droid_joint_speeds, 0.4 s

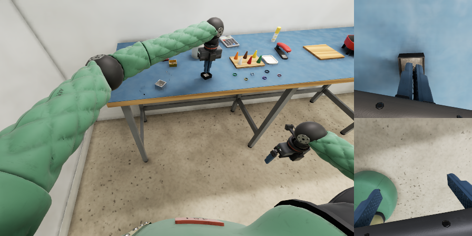R joints -45 57 24 134 56 -89 25, 369 -525 721, 0 0 -100, 0 -100 0, 110. L joints 79 -5 -80 62 75 -93 71, 843 -284 901, 0 0 -100, 9 -100 0, 4. Torso joints 639. Camera 136 -18 1392, 63 -9 -78, -14 -99 0

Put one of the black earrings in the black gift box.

[0.00, 0.00, 0.00, 0.00, 0.00, 0.00, 0.00, 0.00, -0.02, 0.00, -0.01, 0.00, -0.01, 0.01, -0.01, 1.00, 0.000]
